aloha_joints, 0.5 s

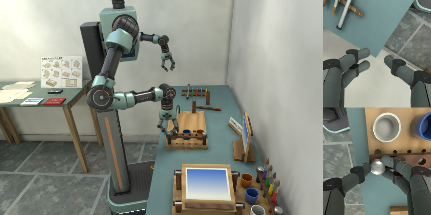R joints -38 33 128 26 -86 34, 225 -318 99, -1 0 -100, 97 -25 -1, 15, tips 0 -17 145, 12 14 146, -12 14 146. L joints -22 67 119 54 -75 41, 373 422 192, 15 3 -99, -97 -21 -15, 22, tips 0 20 146, 12 -19 147, -12 -19 146. Torso joints 865. Base. Camera 83 -1252 767, 11 87 -48, 99 -16 -6
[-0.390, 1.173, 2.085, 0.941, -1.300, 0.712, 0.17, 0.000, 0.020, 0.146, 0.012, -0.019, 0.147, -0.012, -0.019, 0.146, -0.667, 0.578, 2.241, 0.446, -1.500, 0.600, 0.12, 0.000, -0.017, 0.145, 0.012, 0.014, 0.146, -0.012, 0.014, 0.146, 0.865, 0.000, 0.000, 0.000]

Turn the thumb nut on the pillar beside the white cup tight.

[-0.388, 1.171, 2.084, 0.940, -1.302, 0.711, 0.17, 0.000, 0.020, 0.146, 0.012, -0.019, 0.147, -0.012, -0.019, 0.146, -0.668, 0.578, 2.242, 0.445, -1.494, 0.788, 0.00, 0.000, 0.015, 0.126, 0.012, -0.011, 0.134, -0.012, -0.010, 0.134, 0.865, 0.000, 0.000, 0.000]
